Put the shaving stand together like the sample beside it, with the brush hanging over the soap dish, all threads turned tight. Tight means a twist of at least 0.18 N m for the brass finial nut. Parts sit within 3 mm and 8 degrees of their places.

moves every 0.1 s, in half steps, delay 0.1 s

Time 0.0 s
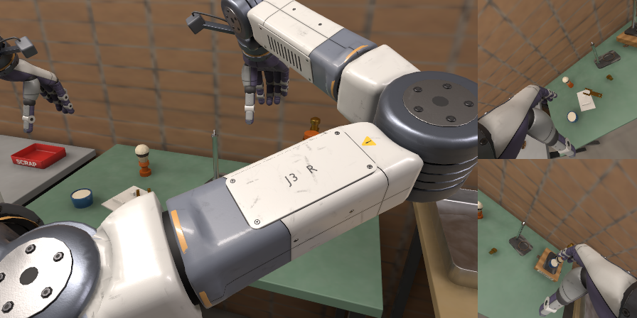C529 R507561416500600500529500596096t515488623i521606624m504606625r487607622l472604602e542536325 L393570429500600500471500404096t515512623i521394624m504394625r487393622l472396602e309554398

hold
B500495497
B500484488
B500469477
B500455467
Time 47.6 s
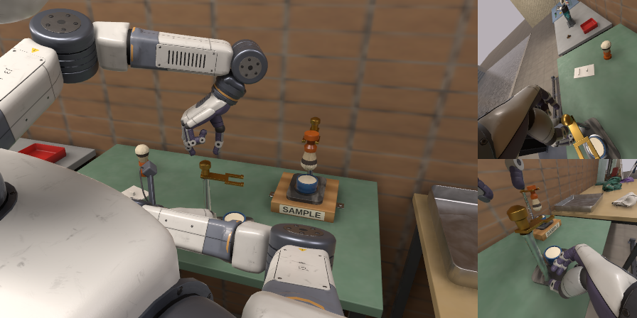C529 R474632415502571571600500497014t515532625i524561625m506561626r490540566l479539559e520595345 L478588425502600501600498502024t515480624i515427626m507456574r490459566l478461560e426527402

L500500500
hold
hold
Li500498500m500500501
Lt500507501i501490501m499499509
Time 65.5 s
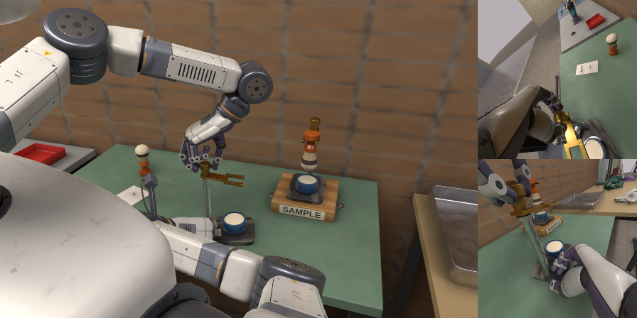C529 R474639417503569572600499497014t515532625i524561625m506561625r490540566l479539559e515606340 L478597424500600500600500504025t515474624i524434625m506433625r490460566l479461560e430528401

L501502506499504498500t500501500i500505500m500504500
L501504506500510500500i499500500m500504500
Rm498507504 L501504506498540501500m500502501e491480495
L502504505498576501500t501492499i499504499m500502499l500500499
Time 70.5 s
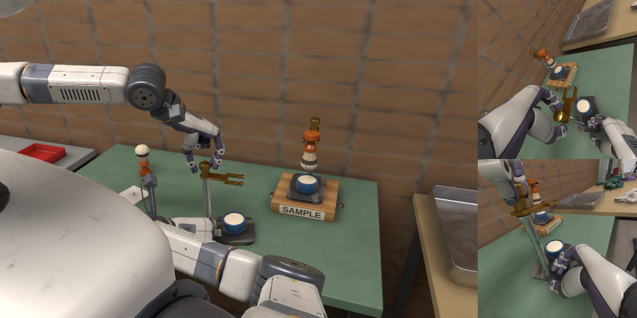C529 R474639417503569572600499497014t515532625i524561625m506562625r490540566l479539559e515605339 L477597424500600500424500435032t515476624i524429626m506430625r490460563l479461557e377544405

L503504507500400500500r500500502l500500502
L503504507500398500500r500500502e586482517
L501506508498398501500r500500502l500500502e595482513
L501504508498398501500e598490509
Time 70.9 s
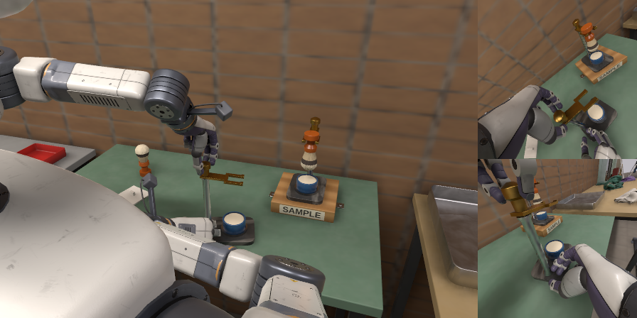C529 R474639417503569572600499497014t515532625i524561625m506561626r490540566l479539559e515605340 L478597424501600501488501401032t515476624i524429626m506430625r490460565l478461559e394541408

Rm497508504 L502504505499398503500e597478501
L502506504497398503500e599448487
L502504505498398501500e598428475
L502502505498398501500e592430466
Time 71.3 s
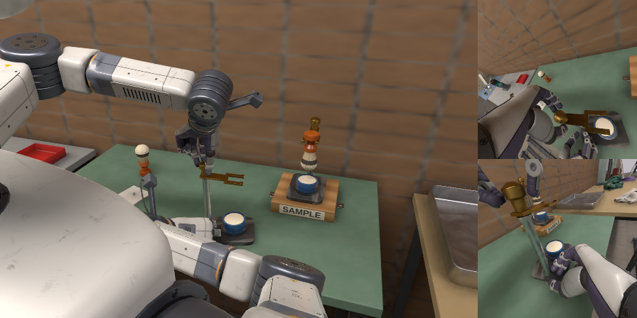C529 R474639417503569572600499497014t515532625i524561625m506561625r490540566l479539559e515605340 L478598424500600500560500420032t515476624i524429626m506430625r490460566l478461560e414531406

L501504506498398501500e586452467
L501502506498398501500e567484477
L501502506498402501500e552498484
L501506506498434501500
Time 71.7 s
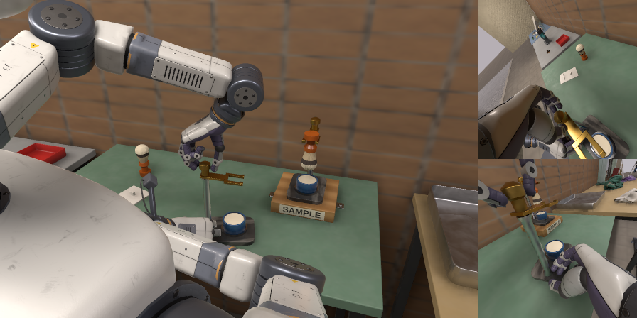C529 R474639417503569572600499497014t515532625i524561625m506561625r490540566l479539559e515605340 L477597424500600500599500485032t515476624i524429626m506430625r490460566l478461560e429525401

L502504505500474500500
Rm498508504
hold
Rm498508504 Lt500497500i500504500m500504500
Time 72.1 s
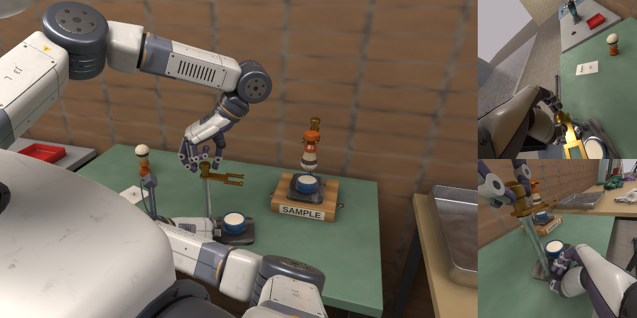C529 R474639417503569572600499497014t515532625i524561625m506562625r490540566l479539559e515605340 L478597424500600501600500506032t515476624i524429626m506430625r490460566l478461560e431526400

Lt500496500i500506500m500505500
L502506505498502501500t500496500i500506500m500505500
Lt500496500i500506500m500505500
L501506506500502500500t500501500i500506500m500505500
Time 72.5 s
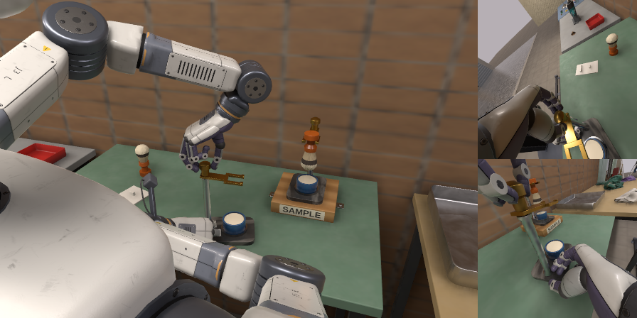C529 R474639417503569572600499497014t515532625i524561625m506562625r490540566l479539559e515605339 L478597424500600500600500505023t515473624i524435626m506435625r490460566l478461560e431526400

L501504506500504500500t500502500i500501500m500505500
Rm498508505 L502504505500506500500t500495499i499504499m500502499
L503506507500534500500t501487497i499506498m500503498r500500498l500499498
L503506507498570501500t501485496i499507497m500504497r500500497l501500497e478472494
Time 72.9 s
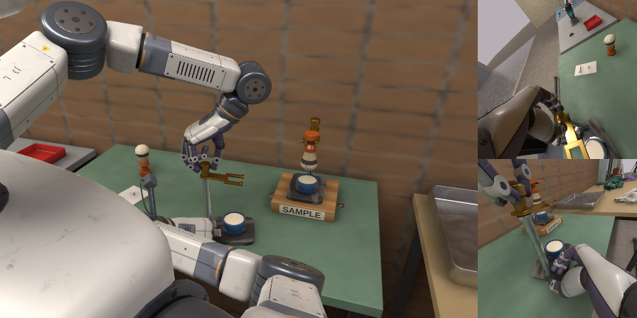C529 R474639417503569572600499497014t515532625i524561625m506562625r490540566l479539559e515605339 L477598424500600501600500499021t515473624i524437626m506438626r490460566l478461560e430525400

L502504505498592501500t501488497l501499497e463464494
Rm497508505 L501504506500598500500t501488497i499508498m500505498r500500497l501499497
L501504508499602498500t501487497i499509498m500506498r500500497e439472500
L501504508498602501500t501485496i499510497m500507497l500500498e431476502
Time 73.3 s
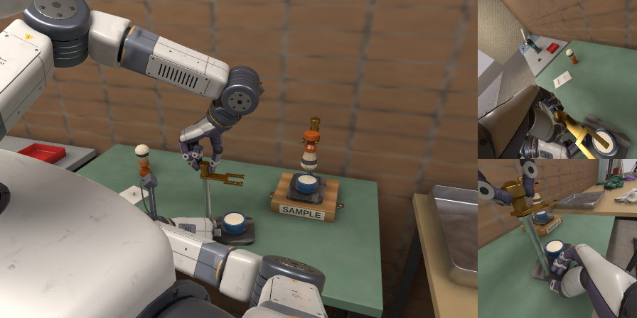C529 R474639417503569572600499497014t515532625i524561625m506562625r490540566l479539559e515605339 L478598424500600501576500435020t515472624i524437626m506437625r490460562l479460556e420518400

L502504505498600501500t502484496i498510497r500500497l500500498e423486503
L502504505500600500500l500500498
L502504505500600500500r500499497l500499498
L502504505498600501500l500499498e394536512
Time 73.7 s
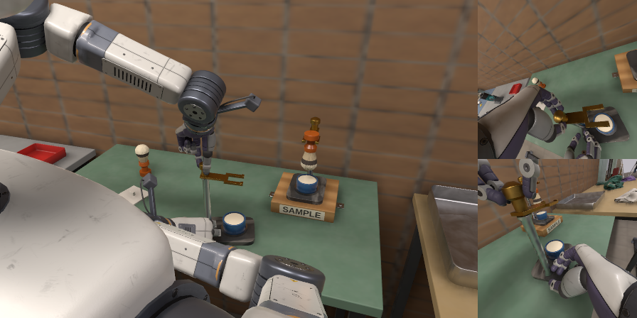C529 R474639417503569572600499497014t515532625i524561625m506562625r490540566l479539559e515605340 L478598424500600501510501400019t515471624i524437626m506437625r490460559l479460553e401518401

L502504505497602499500
Rm497507505 L502506504497602499500r499499499l500499499
L502504504500590500500e434526494
L502504504500578500500
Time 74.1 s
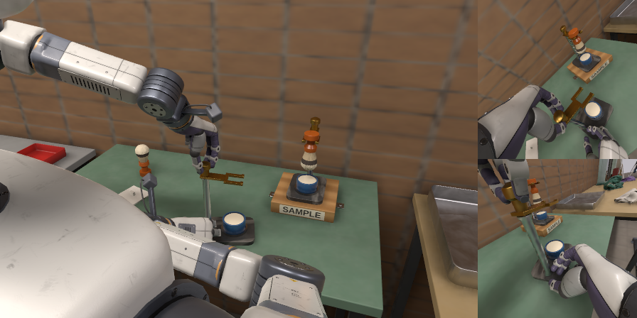C529 R474639417503569572600499497014t515532625i524561625m506562625r490540566l479539559e515605339 L478598424500600500439500421019t515471624i524436626m506437625r490458557l478458551e382526401

L502506504499574498500r500499499
L502504505497572499500e474540505
L502504504498568501500e481562512
L502504504498570501500e493582518
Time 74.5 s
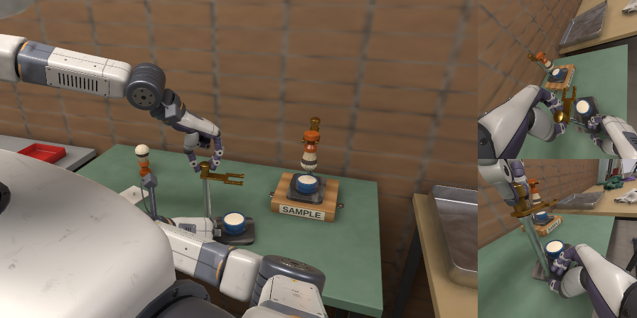C529 R474639417503569572600499497014t515532625i524561625m506561626r490540566l479539559e515605340 L478598424500600500406500465019t515471624i524437626m506437625r490457556l478458551e375535402

Rm498508504 L502504504498578501500e504592520
L500506504500582500500e524584520
L500506504500590500500
L500504504498596501500
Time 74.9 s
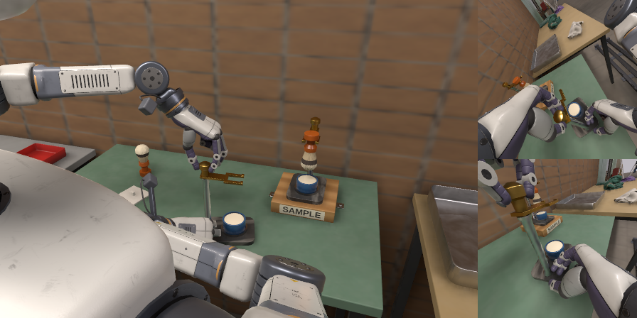C529 R474639417503569572600499497014t515532625i524561625m506561625r490540566l479539559e515606340 L478598424500600501403500523019t515471624i524437626m506437625r490457556l478458551e380552407

Rm498508505 L502504504498572501500
L502504504500532500500
L500504504
Rm498509505 L500504504500500500500
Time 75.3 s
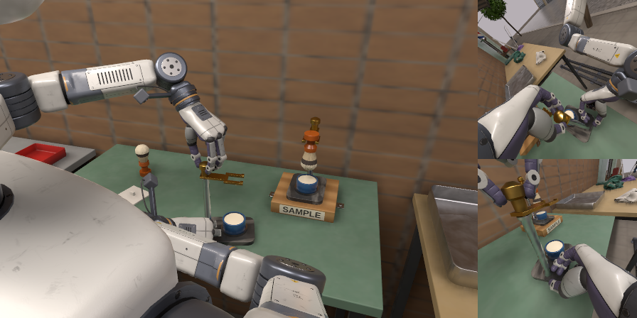C529 R474639417503569572600499497014t515532625i524561625m506561625r490540566l479539559e515606340 L478598424500600500421500561019t515472624i524437626m506438625r490457556l478458551e387554409

Lt502485496i499509497m500506498
Lt501493498i500504499m500503499
L500504504501496502500t500501500i500499500m500499500
L500506504501466502500t500503500i499497500m500497500
L499506507501428502500t500504500i499495500m500495500e443482485
